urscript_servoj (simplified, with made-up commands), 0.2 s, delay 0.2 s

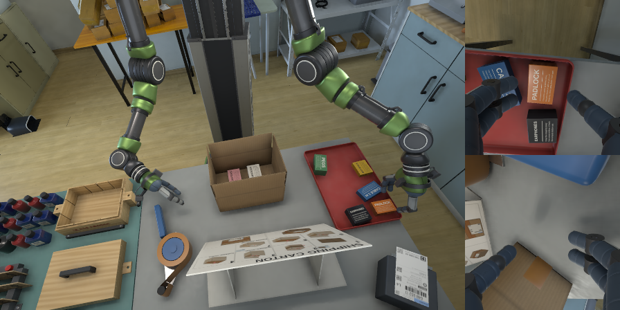R joints 13 2 63 85 -68 88, 488 -117 839, 12 63 -77, -63 -55 -55, 60, tips 0 -40 146, 12 38 147, -12 38 146. L joints 51 21 59 30 -49 130, 461 627 862, 0 0 -100, 97 26 0, 57, tips 0 38 145, 12 -36 146, -12 -36 147. Torso joints 782. Base. Camera 861 216 1611, -59 -15 -79, -11 99 -11
right: servoj([0.2248, 0.0320, 1.1022, 1.4796, -1.1953, 1.5338])
right: rq_move(133)
right: set_thumb([0.000, -0.040, 0.146])
right: set_index([0.012, 0.038, 0.147])
right: set_middle([-0.012, 0.038, 0.146])
left: servoj([0.8920, 0.3593, 1.0291, 0.5185, -0.8633, 2.2766])
left: rq_move(140)
left: set_thumb([0.000, 0.038, 0.145])
left: set_index([0.012, -0.036, 0.146])
left: set_middle([-0.012, -0.036, 0.147])
set_torso([0.782])
set_base([0.000, 0.000, 0.0000])

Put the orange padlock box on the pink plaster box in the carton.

right: rq_move(132)
right: set_thumb([0.000, -0.039, 0.146])
right: set_index([0.012, 0.039, 0.147])
left: servoj([0.8913, 0.4200, 0.8127, 0.5987, -0.7313, 2.1620])
left: rq_move(170)
left: set_thumb([0.000, 0.031, 0.145])
left: set_index([0.012, -0.031, 0.146])
left: set_middle([-0.012, -0.031, 0.146])
set_base([0.000, 0.000, 0.0001])
